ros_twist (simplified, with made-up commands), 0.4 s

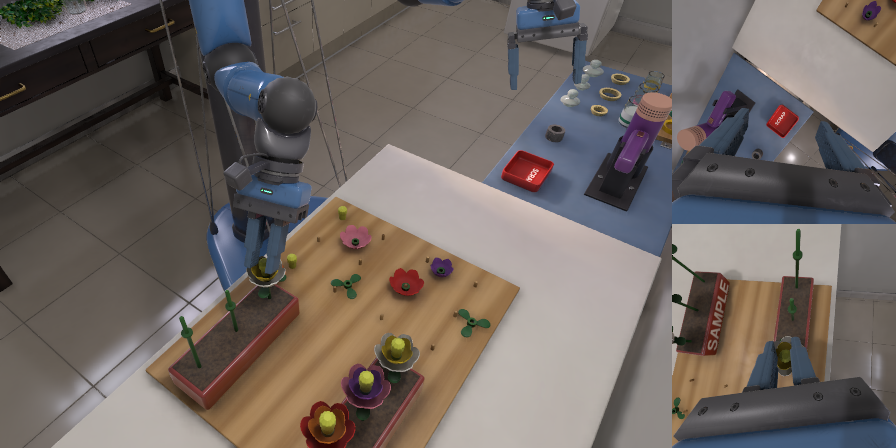R 440 -514 151, 14 -51 -85, -96 -27 0, 22. L 632 42 253, 29 -10 -95, -89 -40 -23, 94. Base. Camera 806 -846 711, -41 58 -71, 81 58 0

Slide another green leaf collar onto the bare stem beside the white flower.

right_twist: {linear: {x: 0.039, y: 0.074, z: 0.033}, angular: {x: 0.01, y: -0.01, z: -0.04}}
right_gripper: {position: 0.026}
left_twist: {linear: {x: 0.000, y: 0.000, z: 0.000}, angular: {x: 0.00, y: 0.00, z: 0.00}}
left_gripper: {position: 0.094}
cmd_vel: {linear: {x: 0.000, y: 0.000}, angular: {z: 0.000}}
